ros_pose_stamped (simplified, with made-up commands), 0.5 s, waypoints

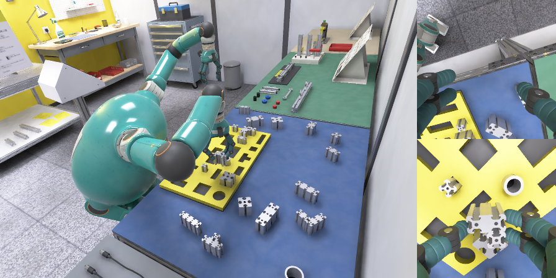R 378 -230 104, 0 0 -100, 97 22 0, 35, tips 0 -26 145, 12 26 146, -12 26 146. L 422 286 210, -1 0 -100, 84 54 -1, 67, tips 0 43 145, 12 -41 147, -12 -41 147. Base. Camera 317 -961 655, 3 84 -55, 99 -11 -11
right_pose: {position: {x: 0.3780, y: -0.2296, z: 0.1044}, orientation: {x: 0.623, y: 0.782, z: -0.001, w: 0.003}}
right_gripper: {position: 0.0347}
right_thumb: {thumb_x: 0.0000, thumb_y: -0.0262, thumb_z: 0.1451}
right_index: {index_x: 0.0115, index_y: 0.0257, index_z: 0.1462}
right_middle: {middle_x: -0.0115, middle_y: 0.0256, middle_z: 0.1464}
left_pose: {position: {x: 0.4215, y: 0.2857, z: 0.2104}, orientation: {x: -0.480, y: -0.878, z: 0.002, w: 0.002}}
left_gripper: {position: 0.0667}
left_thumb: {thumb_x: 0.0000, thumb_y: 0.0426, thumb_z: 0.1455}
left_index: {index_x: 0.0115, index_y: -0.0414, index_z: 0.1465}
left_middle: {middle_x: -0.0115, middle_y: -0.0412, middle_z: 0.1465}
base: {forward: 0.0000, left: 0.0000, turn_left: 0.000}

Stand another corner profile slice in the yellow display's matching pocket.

right_pose: {position: {x: 0.3799, y: -0.0965, z: 0.0864}, orientation: {x: 0.337, y: 0.941, z: 0.006, w: -0.003}}
right_gripper: {position: 0.0203}
right_thumb: {thumb_x: 0.0000, thumb_y: -0.0116, thumb_z: 0.1409}
right_index: {index_x: 0.0115, index_y: 0.0149, index_z: 0.1431}
right_middle: {middle_x: -0.0115, middle_y: 0.0137, middle_z: 0.1435}
left_pose: {position: {x: 0.4215, y: 0.2856, z: 0.2103}, orientation: {x: -0.480, y: -0.878, z: 0.003, w: 0.002}}
left_gripper: {position: 0.0671}
left_thumb: {thumb_x: 0.0000, thumb_y: 0.0433, thumb_z: 0.1454}
left_index: {index_x: 0.0115, index_y: -0.0417, index_z: 0.1465}
left_middle: {middle_x: -0.0115, middle_y: -0.0418, middle_z: 0.1465}
base: {forward: 0.0001, left: 0.0002, turn_left: 0.000}
